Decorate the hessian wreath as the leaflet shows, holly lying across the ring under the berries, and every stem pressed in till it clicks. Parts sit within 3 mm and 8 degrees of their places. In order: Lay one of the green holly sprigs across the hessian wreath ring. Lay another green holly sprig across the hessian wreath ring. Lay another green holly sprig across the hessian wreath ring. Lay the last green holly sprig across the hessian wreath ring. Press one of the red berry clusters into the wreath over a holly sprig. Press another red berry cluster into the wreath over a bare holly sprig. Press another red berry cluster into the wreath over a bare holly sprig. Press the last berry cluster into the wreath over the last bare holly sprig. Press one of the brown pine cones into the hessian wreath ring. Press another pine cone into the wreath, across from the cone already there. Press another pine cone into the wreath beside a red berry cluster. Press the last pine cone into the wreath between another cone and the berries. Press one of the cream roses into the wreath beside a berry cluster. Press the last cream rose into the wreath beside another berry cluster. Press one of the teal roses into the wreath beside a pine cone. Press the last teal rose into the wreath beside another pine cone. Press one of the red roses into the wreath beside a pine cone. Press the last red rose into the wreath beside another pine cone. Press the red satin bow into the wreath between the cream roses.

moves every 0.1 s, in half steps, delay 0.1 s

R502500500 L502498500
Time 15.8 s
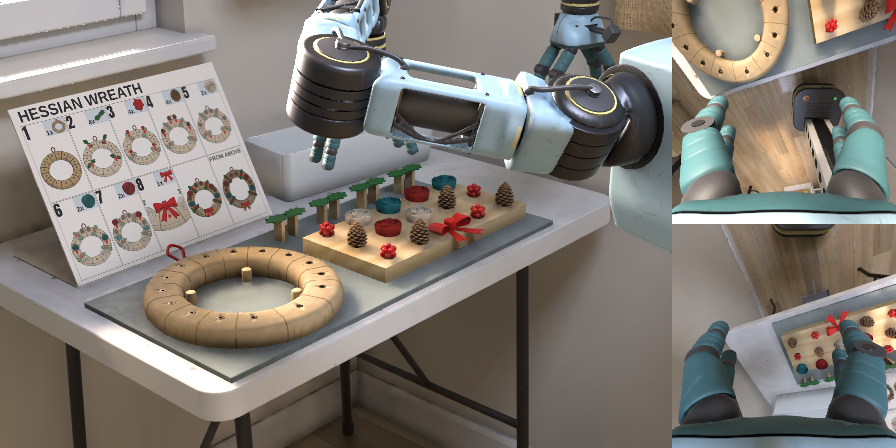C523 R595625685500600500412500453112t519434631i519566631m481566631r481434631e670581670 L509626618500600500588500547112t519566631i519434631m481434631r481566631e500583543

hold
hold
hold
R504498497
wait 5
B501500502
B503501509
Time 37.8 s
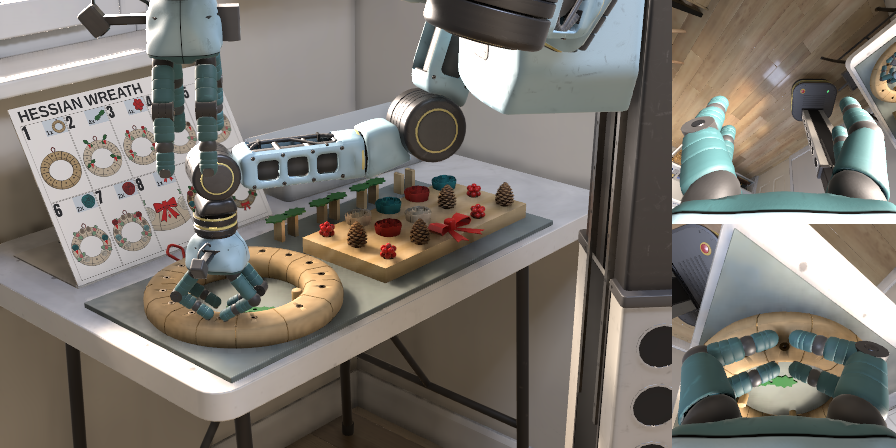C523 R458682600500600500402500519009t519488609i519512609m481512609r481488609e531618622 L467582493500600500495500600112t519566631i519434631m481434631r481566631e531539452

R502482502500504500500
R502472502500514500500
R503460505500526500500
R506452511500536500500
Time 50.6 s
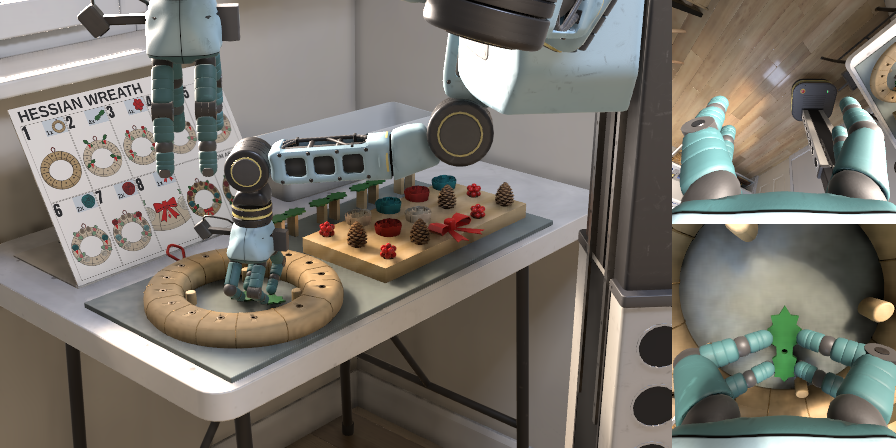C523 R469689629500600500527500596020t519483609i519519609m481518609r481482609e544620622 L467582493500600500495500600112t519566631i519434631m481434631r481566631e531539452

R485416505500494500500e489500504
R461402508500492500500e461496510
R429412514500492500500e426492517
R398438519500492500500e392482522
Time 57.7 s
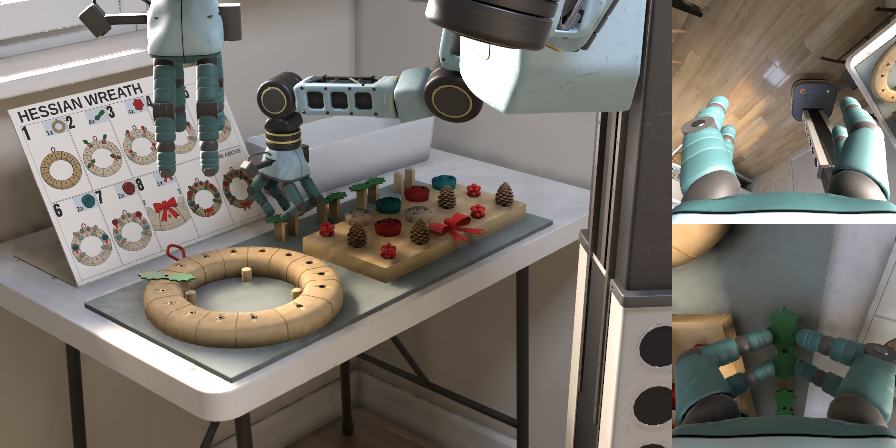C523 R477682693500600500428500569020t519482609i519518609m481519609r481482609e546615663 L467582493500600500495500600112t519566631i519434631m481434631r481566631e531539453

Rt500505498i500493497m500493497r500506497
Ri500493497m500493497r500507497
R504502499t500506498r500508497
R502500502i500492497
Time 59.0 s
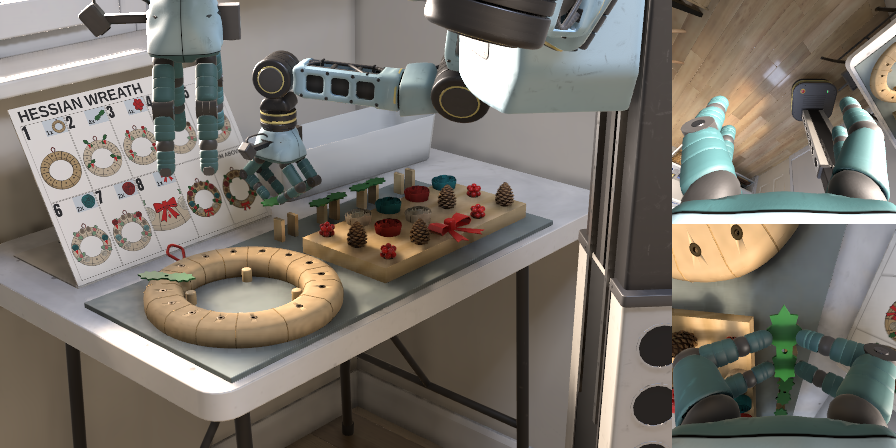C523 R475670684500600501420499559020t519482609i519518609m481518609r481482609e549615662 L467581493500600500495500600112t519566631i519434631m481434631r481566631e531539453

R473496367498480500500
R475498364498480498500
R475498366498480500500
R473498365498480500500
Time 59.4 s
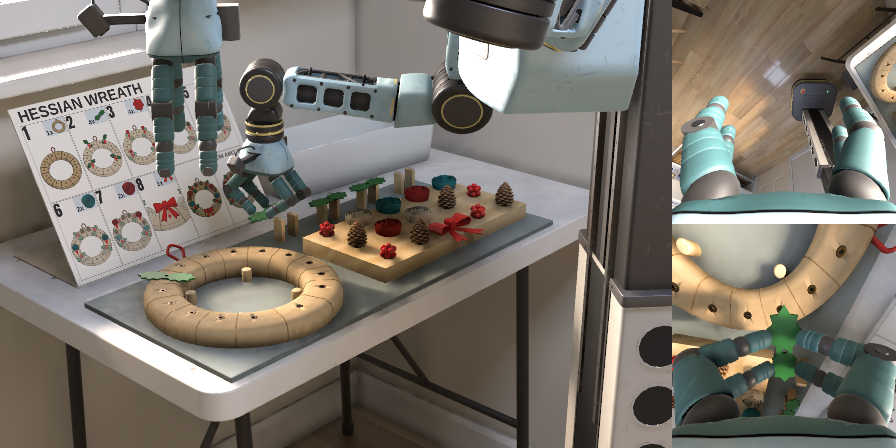C523 R471669662500600500413500550020t519482609i519518609m481518609r481482609e547617656 L467582493500600500495500600112t519566631i519434631m481434631r481566631e531539453

R473498367498480500500
R473498365498480500500
R473498367498480500500
R475498366498480500500
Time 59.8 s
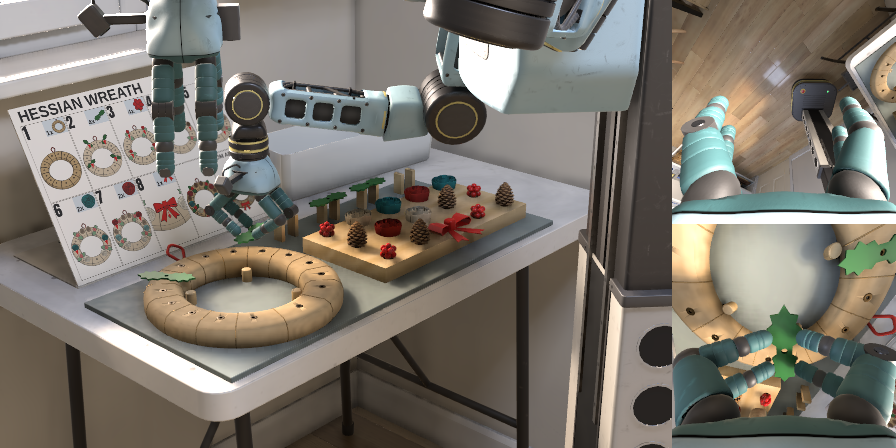C523 R467669641500600500408500540020t519482609i519518609m481518609r481482609e542619648 L467582493500600500495500600112t519566631i519434631m481434631r481566631e531539453

R475500366498480500500
R477500374498480500500
R477502386500480502500
R481504408500482502500
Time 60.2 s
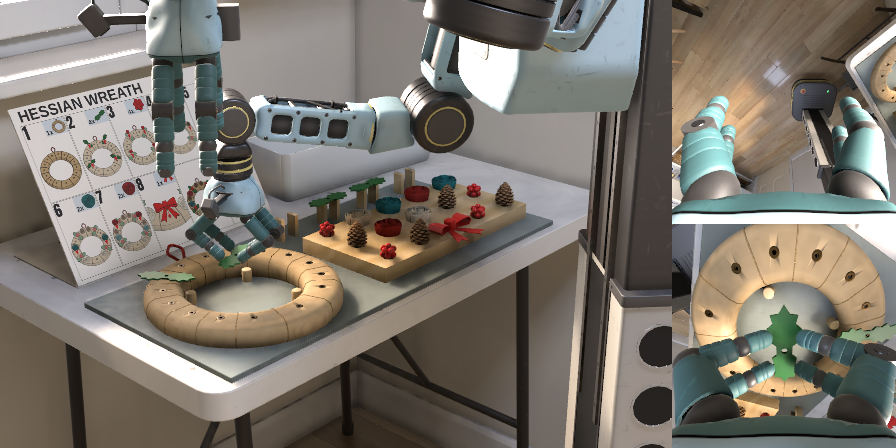C523 R462669617501600500404501528020t519482609i519518609m481518609r481482609e534620637 L467582493500600500495500600112t519566631i519434631m481434631r481566631e531539452

R486506431498484502500
R493506456
R498504478498494500500
hold
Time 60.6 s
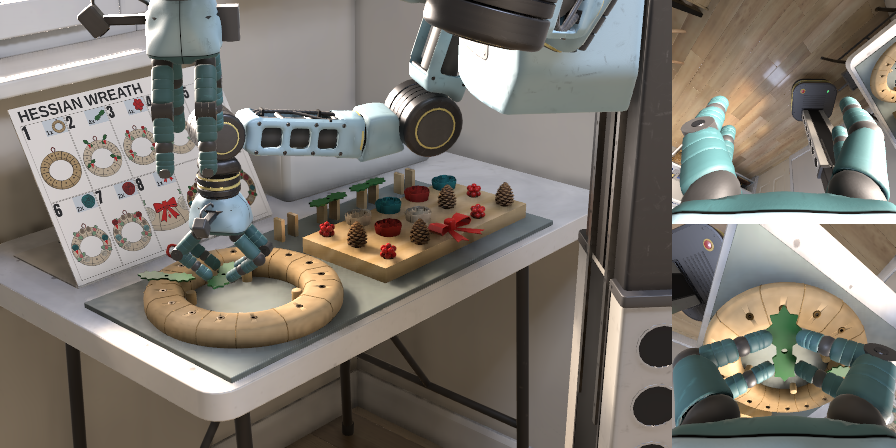C523 R459670606500600500402500521020t519482609i519518609m481518609r481482609e531619633 L467582493500600500495500600112t519566631i519434631m481434631r481566631e531539452

hold
hold
R501510496
R500522488
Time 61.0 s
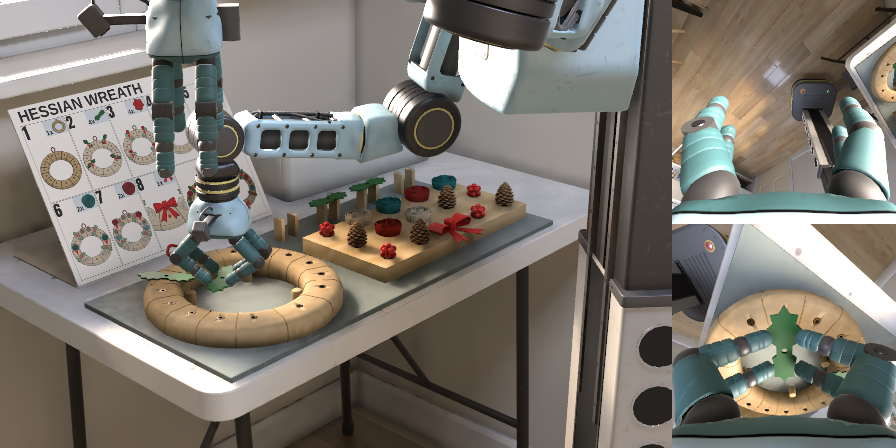C523 R459671605500600500402500520020t519482609i519518609m481518609r481482609e530619633 L467582493500600500495500600112t519566631i519434631m481434631r481566631e531539452

R498534480498498500500
R498542478
R498546480
R501546485
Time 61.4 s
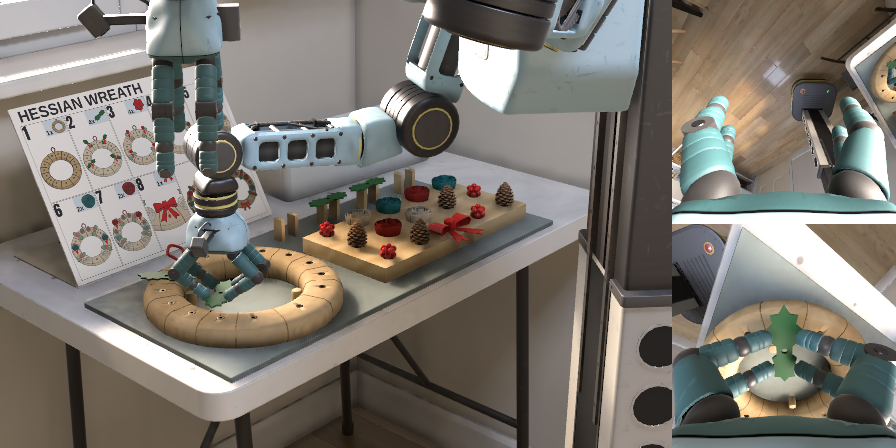C523 R459677601500600500402501519020t519482609i519518609m481518609r481482609e529618631 L467582493500600500495500600112t519566631i519434631m481434631r481566631e531539452

R500536492
R502526498t500504498i500493496m500494496r500505497
R500516500t500501499i500498499m500498499r500502499
Rt500499500i500501500m500501500r500499500
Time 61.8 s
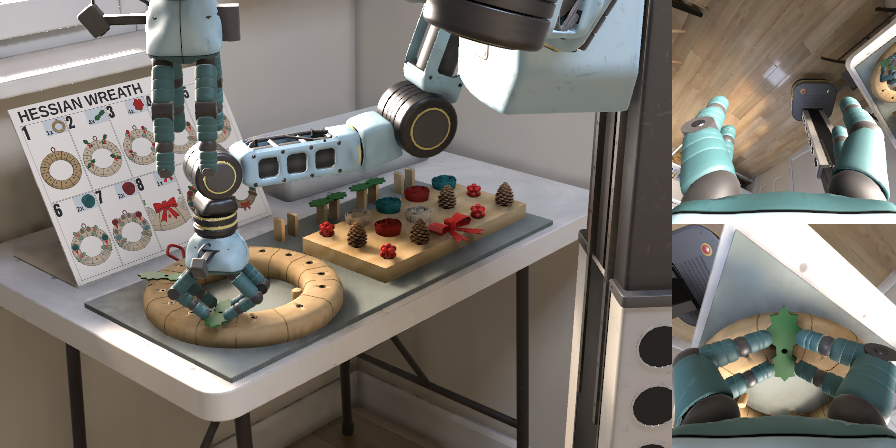C523 R459682600500600500402501519020t519482609i519518609m481518609r481482609e529618630 L467582493500600500495500600112t519566631i519434631m481434631r481566631e531539452

Rt500497500i500504500m500504500r500496500
R502500502t500494500i500506500m500506500r500494500
Rt500493501i500507501m500507501r500492501
hold
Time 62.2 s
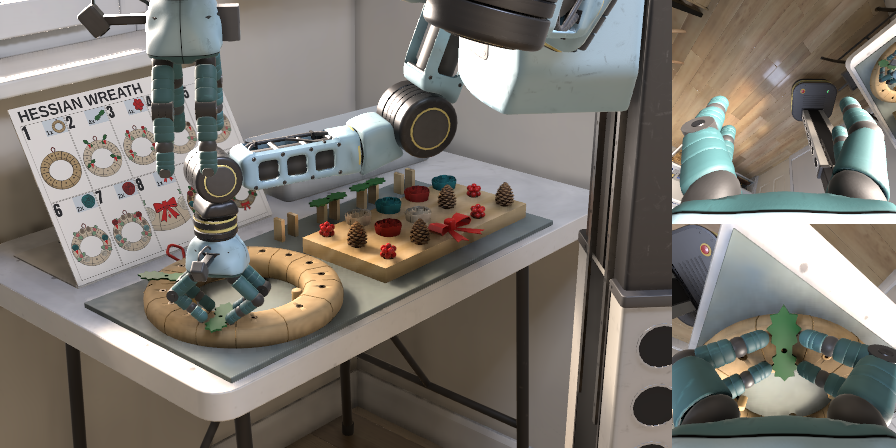C523 R458683600500600499402500519030t519477609i519523609m481523609r481477609e529618629 L467582493500600500495500600112t519566631i519434631m481434631r481566631e531539452

Rt500497501r500497501
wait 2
R502496502
R502488502
R502476502500504500500
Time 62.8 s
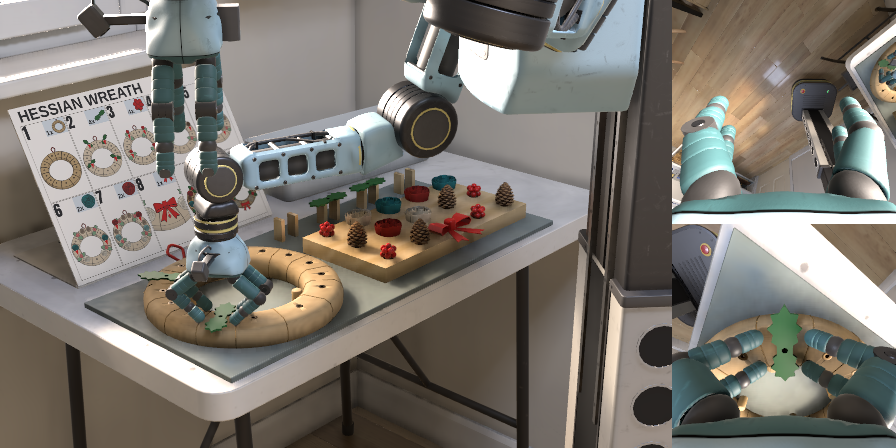C523 R459683600500600499402500519035t519474610i519526610m481526610r481474610e529618630 L467582493500600500495500600112t519566631i519434631m481434631r481566631e531539452

R504460509500508500500
R506440521502512500500
R516436548500516500500t500499501r500499501
R529446582500518500500
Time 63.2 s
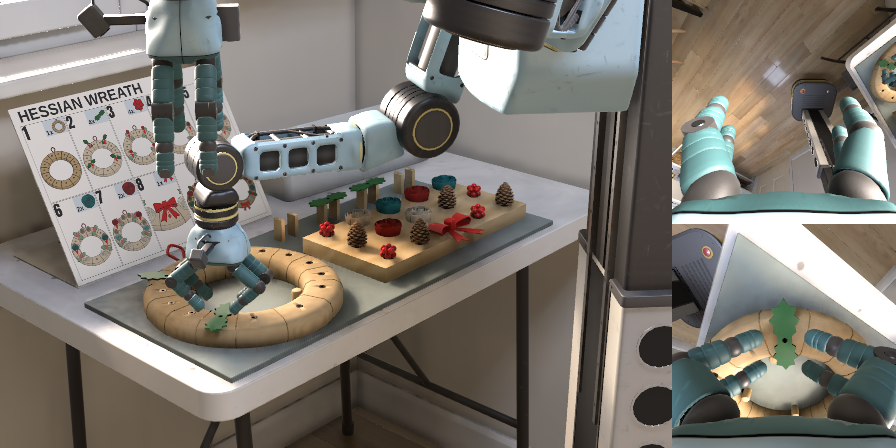C523 R459677601500600499402500522035t519474610i519526610m481526610r481474610e530619630 L467582493500600500495500600112t519566631i519434631m481434631r481566631e531539452

R539466612500518500500
R545484630502516498500
R546494636502516498500
R546498638502518498500
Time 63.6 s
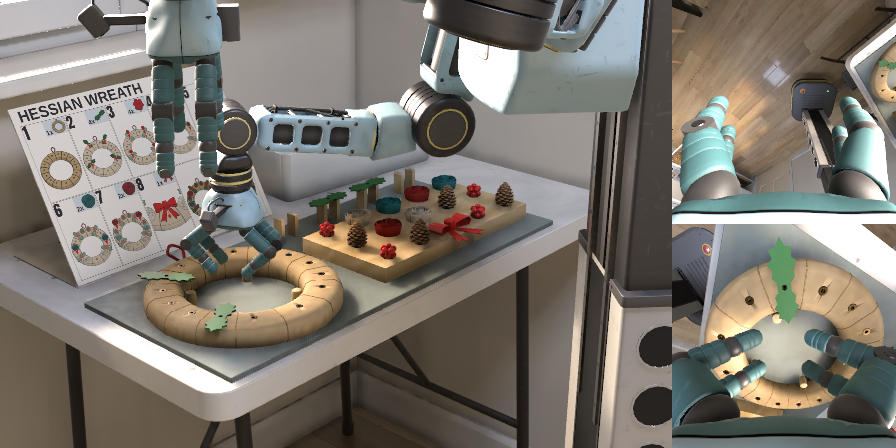C523 R464670615499600499405500531036t519473611i519526610m481526610r481473611e537620638 L467582493500600500495500600112t519566631i519434631m481434631r481566631e531539452

R547500640502518500500
R549500639502518500500
R549500639502516500500
R548500637500516500500
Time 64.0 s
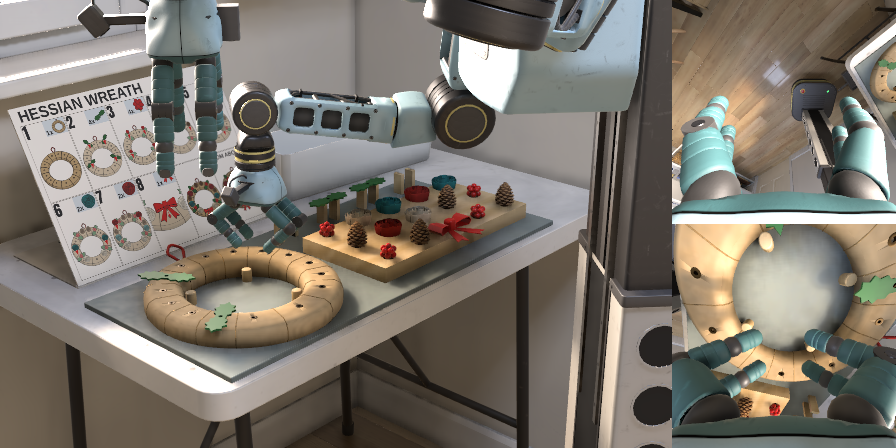C523 R471670637500600499409500541036t519473611i519526610m481526610r481473611e547620647 L467582493500600500495500600112t519566631i519434631m481434631r481566631e531539452

R546500638500516500500
R546500638502518500500
R546500638502518500500
R546500638502518500500
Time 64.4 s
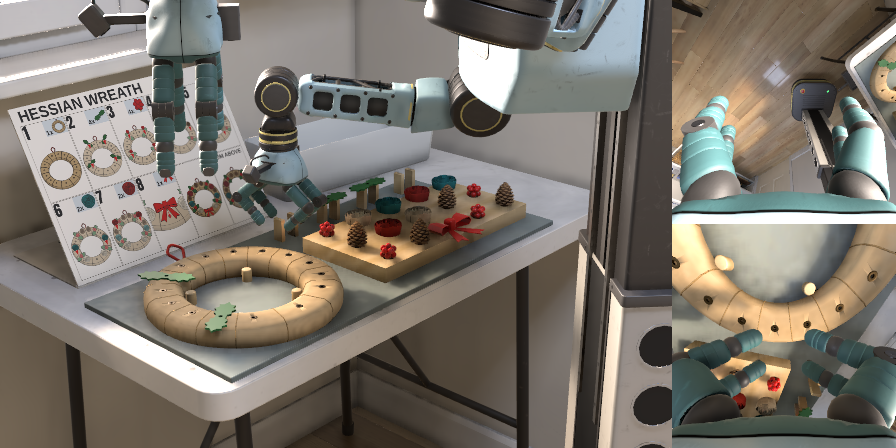C523 R478670659500600499413500549036t519473611i519526610m481526610r481473611e555617655 L467582493500600500495500600112t519566631i519434631m481434631r481566631e531539452

R546500636502516500500
R548500635502516498500
R548498637502516500500
R548498637502518500500
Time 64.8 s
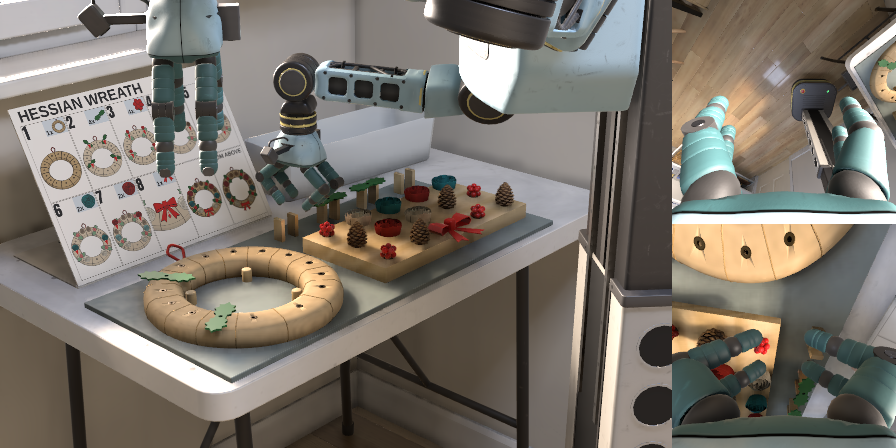C523 R486670684500600499418500558036t519473611i519526610m481526610r481473611e560613663 L467582493500600500495500600112t519566631i519434631m481434631r481566631e531539453

R545500630502518500500
R542504616502518500500
R533506593500516500500
R526508570502514500500
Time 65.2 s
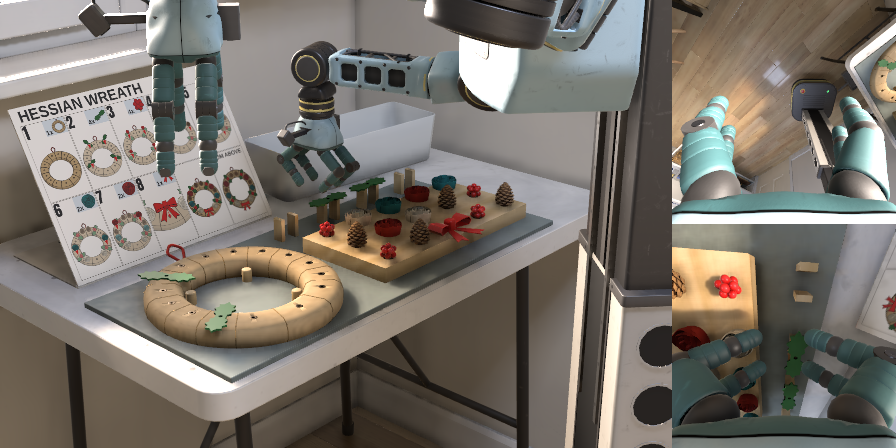C523 R493671704500600499424500565036t519473611i519526610m481526610r481473611e560610669 L467582493500600500495500600112t519566631i519434631m481434631r481566631e531539453

R517506545
hold
hold
hold
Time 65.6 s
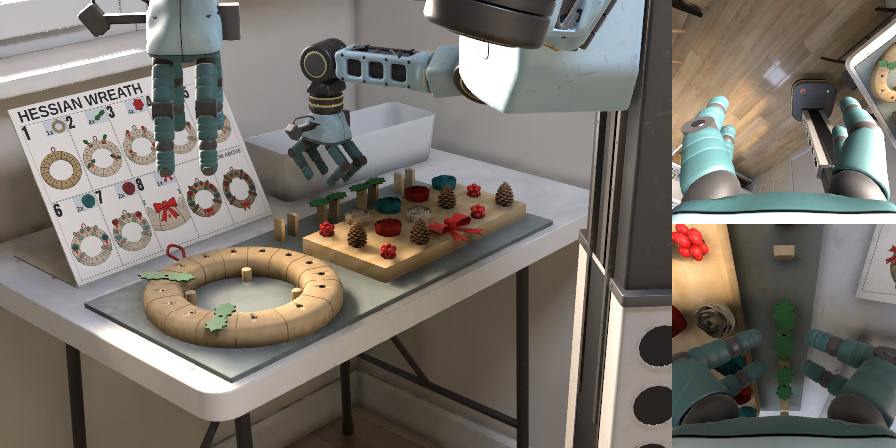C523 R495672712500600499428501569036t519473611i519526610m481526610r481473611e559610670 L467582493500600500495500600112t519566631i519434631m481434631r481566631e531539453

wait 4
R502500498
hold
hold
R502510498
R502522498
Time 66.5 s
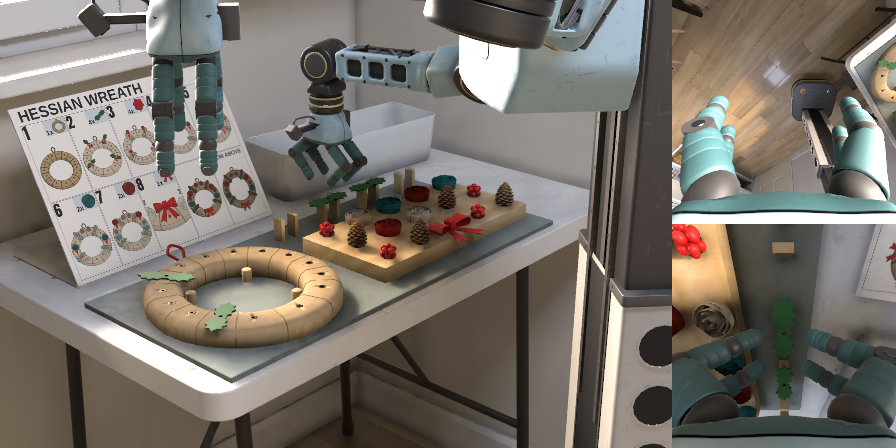C523 R495672712500600500428500569036t519473611i519526610m481526610r481473611e559610670 L467582493500600500495500600112t519566631i519434631m481434631r481566631e531539453

R502534498
R502538498
R502538498
R502534500
